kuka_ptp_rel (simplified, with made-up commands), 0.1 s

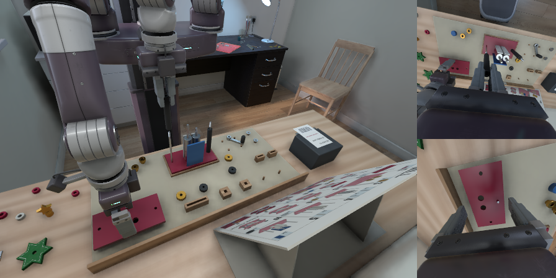R joints 5 60 25 63 0 32 -94, 531 -235 65, 0 0 -100, -100 2 0, 94. L joints -39 30 17 93 0 40 38, 388 -78 252, 0 0 -100, 2 100 0, 15. Torso joints 870. Base. Camera 815 -184 497, -67 37 -65, 44 90 5

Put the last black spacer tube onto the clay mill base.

R: PTP_REL {A1 0.00, A2 1.21, A3 -0.13, A4 -0.86, A5 0.00, A6 -0.22, A7 0.01}
L: PTP_REL {A1 -0.01, A2 0.30, A3 0.15, A4 -0.12, A5 0.00, A6 -0.33, A7 0.01}
L: GRIP(0.0)
